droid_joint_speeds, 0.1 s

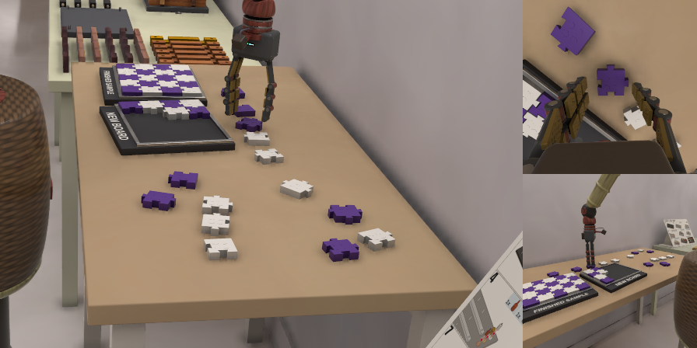R joints -16 32 29 78 0 43 -32, 648 182 46, -2 0 -100, 75 -67 -1, 68. Torso joints 269. Base. Camera 59 -1533 659, 32 86 -39, 95 -31 9

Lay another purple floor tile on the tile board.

[0.00, 0.02, 0.00, -0.02, -0.03, -0.02, 0.07, 0.48, 0.000, 0.000, 0.000, 0.00]
